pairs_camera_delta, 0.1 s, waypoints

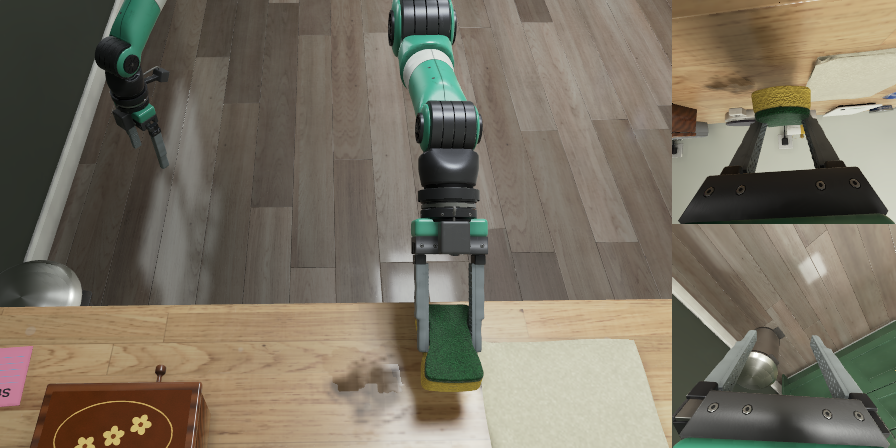R -395 -152 1304, -1 61 79, 76 51 -39, 80. L 128 133 698, 0 100 -5, 100 0 1, 47. Camera 1612, 1 -61 -79

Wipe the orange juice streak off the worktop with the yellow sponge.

R: position x=+0 y=+0 z=+0 rotation rx=+0.0 ry=+0.2 rz=+0.2 | L: position x=-17 y=+1 z=+0 rotation rx=+0.1 ry=+0.1 rz=-0.1 grip=-1
